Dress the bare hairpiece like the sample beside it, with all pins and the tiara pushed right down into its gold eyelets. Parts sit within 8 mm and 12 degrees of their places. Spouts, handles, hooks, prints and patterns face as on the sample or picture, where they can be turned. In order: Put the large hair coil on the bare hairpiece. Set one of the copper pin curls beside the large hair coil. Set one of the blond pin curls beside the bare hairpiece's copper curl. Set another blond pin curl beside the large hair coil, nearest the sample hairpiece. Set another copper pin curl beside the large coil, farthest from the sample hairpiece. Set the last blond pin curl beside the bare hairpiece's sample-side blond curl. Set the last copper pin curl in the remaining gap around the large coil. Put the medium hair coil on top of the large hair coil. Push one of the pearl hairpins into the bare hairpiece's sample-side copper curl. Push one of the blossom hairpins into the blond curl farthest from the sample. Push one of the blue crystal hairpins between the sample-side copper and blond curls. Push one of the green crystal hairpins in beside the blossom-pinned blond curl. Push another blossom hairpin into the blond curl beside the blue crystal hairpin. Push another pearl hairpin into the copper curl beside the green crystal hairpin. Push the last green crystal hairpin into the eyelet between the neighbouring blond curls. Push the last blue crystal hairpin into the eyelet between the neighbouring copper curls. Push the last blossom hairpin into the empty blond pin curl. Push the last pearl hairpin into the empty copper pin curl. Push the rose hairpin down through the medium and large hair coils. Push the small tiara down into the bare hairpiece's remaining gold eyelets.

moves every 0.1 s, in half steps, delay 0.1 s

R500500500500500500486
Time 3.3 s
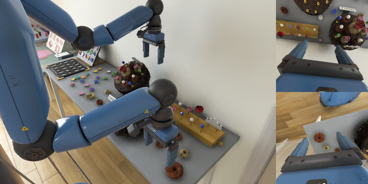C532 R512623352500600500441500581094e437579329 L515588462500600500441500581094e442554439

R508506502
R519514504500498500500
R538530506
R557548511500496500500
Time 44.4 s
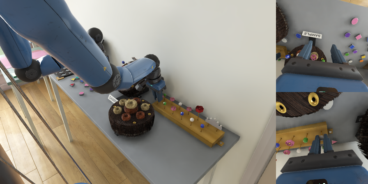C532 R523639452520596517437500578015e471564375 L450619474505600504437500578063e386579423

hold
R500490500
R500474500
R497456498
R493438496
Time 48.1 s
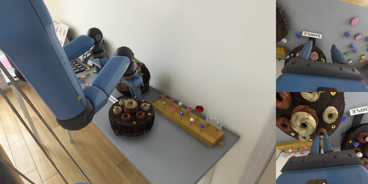C532 R495624434520596517437500578015e453577351 L450619474505600504437500578063e386579423

R500500500500500500518
hold
hold
hold
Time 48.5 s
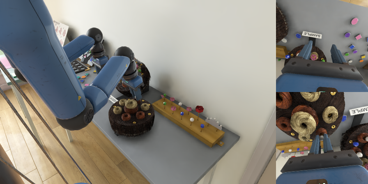C532 R495624434521596517437500578022e453577351 L450619474505600504437500578063e386579423

hold
R500498500
hold
R501490498
R501478498
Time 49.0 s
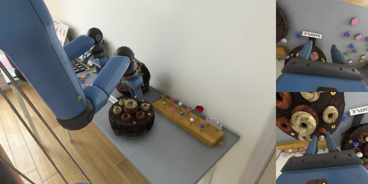C532 R495624434520596517437500577033e453577351 L450619474505600504437500578063e386579423

R515468498
R537464497
R564484494
R587510494
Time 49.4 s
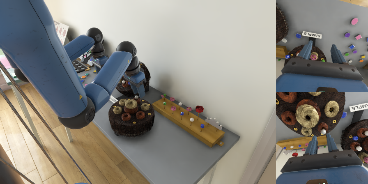C532 R501617433520596517437500577033e456576353 L450619474505600504437500578063e386579423

R600524492
R603526492
R601526491498500499500
R601524491
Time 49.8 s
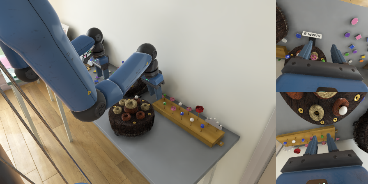C532 R522622431520597517437500577033e465573358 L450619474505600504437500578063e386579423

R599524490
R601526491
R598524491
R596524492
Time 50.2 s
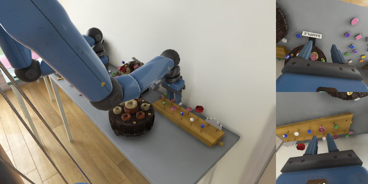C532 R545628429520597516437500577033e478567364 L450619474505600504437500578063e386579423

R570532493
R537538497
R513538498500500500500
R502532501
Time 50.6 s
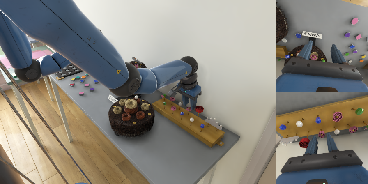C532 R558636428520597516437500577033e487560368 L450619474505600504437500578063e386579423

R499520502
hold
hold
R498498499500500500482
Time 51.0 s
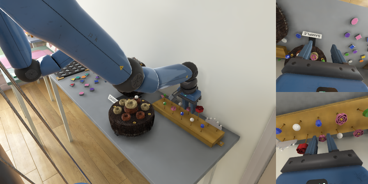C532 R558639428520597516437500577033e488559369 L450619474505600504437500578063e386579423

hold
R500500500
hold
hold
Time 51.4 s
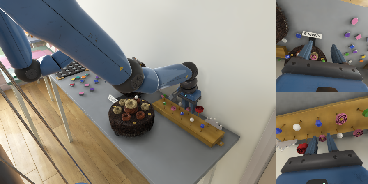C532 R558639428520597516437500577032e488559369 L450619474505600504437500578063e386579423

hold
R500498500
R500486500500500500492
R498472499
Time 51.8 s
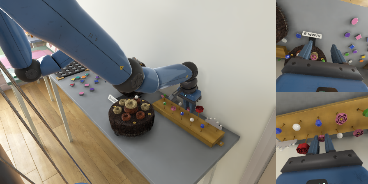C532 R558638428520597516437500577022e488560369 L450619474505600504437500578063e386579423

R496454500
R489440498
R464438495
R431450491
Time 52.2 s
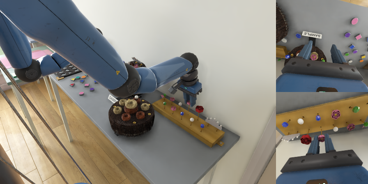C532 R554627428520597516437500577022e483564365 L450619474505600504437500578063e386579423

R411460489
R403464486
R402468485
R402470488
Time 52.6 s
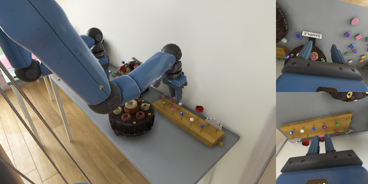C532 R537619426521597516437500577022e472571359 L450619474505600504437500578063e386579423

R404470489
R402470488
R407472489
R416474489
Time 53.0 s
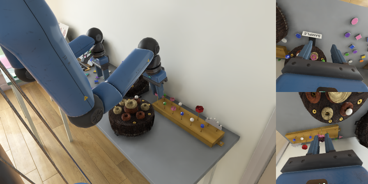C532 R513611423520597516437500577022e458577350 L450619474505600504437500578063e386579423

R440490492
R465510496
R485514498
hold
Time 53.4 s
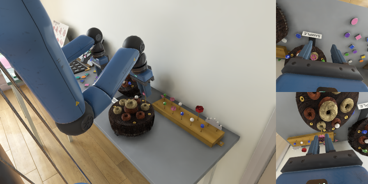C532 R504611421520597516437500577022e454578346 L450619474505600504437500578063e386579423

hold
hold
R500510500
R500524500
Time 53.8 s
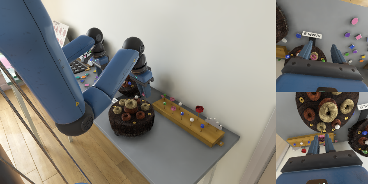C532 R504612422520597516437500577022e454578346 L450619474505600504437500578063e386579423

R500534500
R500538500
R500538500
R500536500
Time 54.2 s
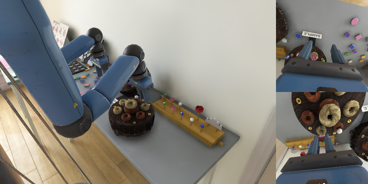C532 R504619422520597516437500577022e453578345 L450619474505600504437500578063e386579423

R500532500
R500526500
R500516500
hold
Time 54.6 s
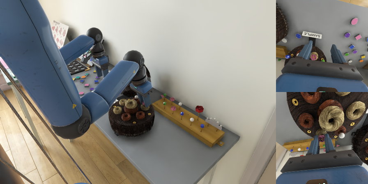C532 R504624422521597516437500578022e452578344 L449619474506600504437500578063e386579423

R501508498
R501502498
R500500500
hold
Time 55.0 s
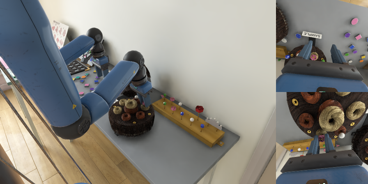C532 R504624422520597516437500577022e452578344 L450619474505600504437500578063e386579423

hold
R500500500501500498513
hold
hold
